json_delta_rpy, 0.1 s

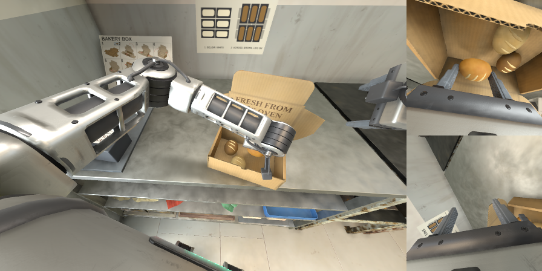R 498 -249 274, 71 -3 -70, -70 2 -71, 80. L 461 -65 73, 54 -2 -84, 4 100 0, 68. Base. Head 19 49. Camera 114 25 479, 62 21 -75, 32 -95 0

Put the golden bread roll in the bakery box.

{"left": {"position": {"x": 3.3, "y": 0.0, "z": -13.6}, "grip": 0.61}}
